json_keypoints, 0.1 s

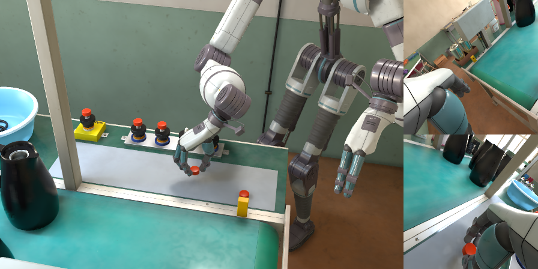R 668 93 53, 0 1 -100, 87 -49 -1, 24, tips 21 34 153, 34 77 155, 9 81 154. L 517 522 250, 0 0 -100, -94 -34 0, 119, tips 21 14 152, 30 -130 154, 6 -130 154. Base. Camera 1369 933 992, -53 -61 -59, -77 64 3
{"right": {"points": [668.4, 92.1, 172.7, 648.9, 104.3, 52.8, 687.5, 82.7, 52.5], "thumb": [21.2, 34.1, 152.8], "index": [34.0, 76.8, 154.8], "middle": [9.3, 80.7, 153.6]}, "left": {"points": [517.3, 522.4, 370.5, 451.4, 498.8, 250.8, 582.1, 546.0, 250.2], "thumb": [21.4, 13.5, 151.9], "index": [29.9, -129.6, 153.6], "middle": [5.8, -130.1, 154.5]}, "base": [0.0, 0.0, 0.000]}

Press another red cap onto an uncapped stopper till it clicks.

{"right": {"points": [647.3, 55.4, 205.9, 634.3, 63.6, 86.0, 659.8, 49.6, 85.8], "thumb": [21.9, 38.0, 152.0], "index": [33.3, 73.9, 154.2], "middle": [9.3, 80.6, 153.8]}, "left": {"points": [517.0, 521.8, 370.6, 451.1, 498.4, 250.8, 581.9, 545.5, 250.3]}, "base": [0.0, -0.1, 0.000]}
